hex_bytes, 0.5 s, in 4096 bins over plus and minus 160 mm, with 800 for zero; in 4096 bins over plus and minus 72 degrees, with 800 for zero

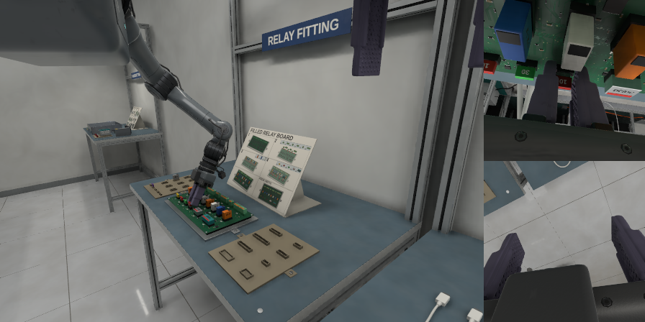R 146 -19 228, 0 100 0, 34 0 -94, 94. L -199 403 882, -42 86 -30, 58 0 -82, 18. Base. Camera 443, -1 28 96, 100 4 0

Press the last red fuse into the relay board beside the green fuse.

8008008008008008000008227FD845800800800FFF800800800
